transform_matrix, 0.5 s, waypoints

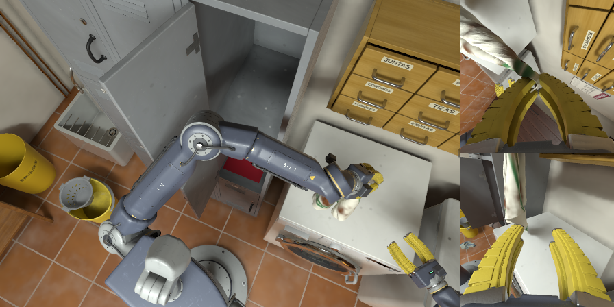R 598 -517 1114, 45 87 -21, 89 -46 0, 52. L 619 -296 1348, 64 -46 -61, 70 1 72, 0. Camera 131 -128 2229, 31 25 -92, 60 -80 -1
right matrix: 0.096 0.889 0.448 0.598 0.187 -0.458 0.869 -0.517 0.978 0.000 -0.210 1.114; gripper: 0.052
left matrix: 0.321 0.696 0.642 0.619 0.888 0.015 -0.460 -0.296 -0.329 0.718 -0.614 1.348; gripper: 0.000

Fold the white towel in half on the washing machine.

right matrix: 0.088 0.910 0.405 0.595 0.175 -0.415 0.893 -0.517 0.981 -0.007 -0.196 1.112; gripper: 0.047
left matrix: 0.475 0.578 0.664 0.612 0.847 -0.095 -0.523 -0.312 -0.239 0.811 -0.535 1.345
